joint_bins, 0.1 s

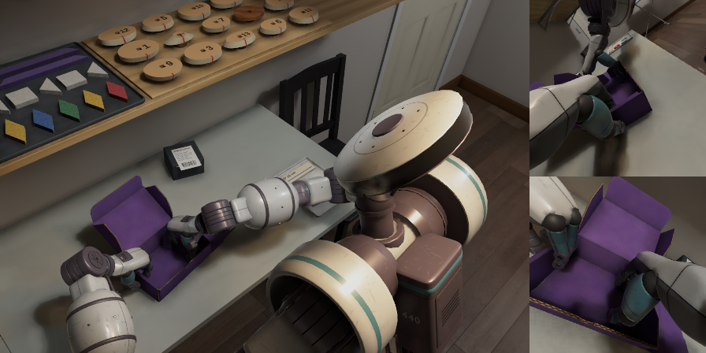R joints 65 26 -71 112 16 -82 73, 625 74 824, 2 10 -99, 100 6 3, 57, tips 22 19 153, 30 96 155, 6 97 155. L joints 40 41 -19 101 84 -81 -62, 615 232 836, 5 -13 -99, -9 99 -14, 0, tips 22 -43 153, 25 -69 153, 9 -57 75. Torso joints 492. Base. Camera -151 662 2087, 45 -56 -69, -73 -67 7

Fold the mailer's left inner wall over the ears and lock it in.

128 128 128 129 127 128 128 133 128 128 128 128 128 128 128 128 128 129 129 128 130 128 126 131 0 128 128 128 128 128 128 128 128 128 128 128 128 128
